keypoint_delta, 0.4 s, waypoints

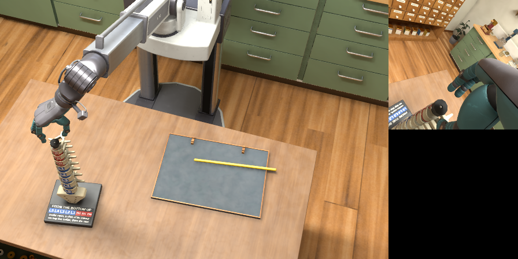R -385 1209 871, -1 100 -1, -96 -1 -28, 46, tips 14 17 122, 24 78 123, 6 78 123, -9 32 78, -18 32 70. Base. Camera 1615, 2 80 60, 100 -3 0

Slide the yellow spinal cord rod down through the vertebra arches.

R500500500517500505483500495t500473500i493526496m499459468r500500499l500499500 B500500500
